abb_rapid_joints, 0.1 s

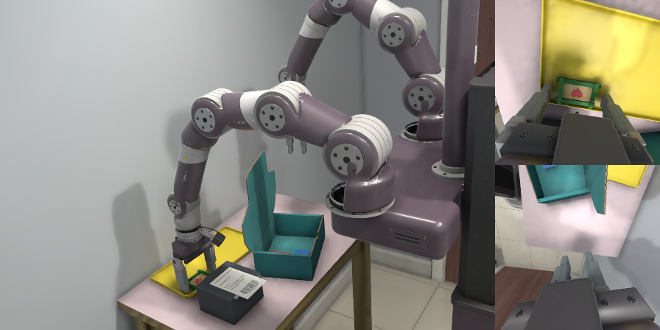R joints -1 25 19 103 0 32 -110, 445 -181 232, 1 0 -100, 94 35 1, 30. L joints 7 65 18 73 -1 24 -8, 506 241 23, 0 0 -100, -4 -100 0, 90. Torso joints 808. Base. Camera -319 947 777, 60 -70 -39, -79 -61 -12
T_ROB_R: MoveAbsJ [-1.0,25.3,18.9,102.8,0.3,32.1,-109.7], vmax, fine, tool0;
T_ROB_R: g_MoveTo 29.6;
T_ROB_L: MoveAbsJ [6.6,65.1,18.5,72.7,-0.6,23.5,-8.2], vmax, fine, tool0;
T_ROB_L: g_MoveTo 90.4;
Set_torso [808.3];
Set_base [0.0,0.0,0.0];

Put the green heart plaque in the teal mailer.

T_ROB_R: MoveAbsJ [-1.0,25.2,18.9,102.9,0.3,32.1,-109.7], vmax, fine, tool0;
T_ROB_L: MoveAbsJ [6.6,65.6,18.6,72.4,-0.7,23.1,-8.1], vmax, fine, tool0;
Set_base [-0.1,-0.1,0.0];
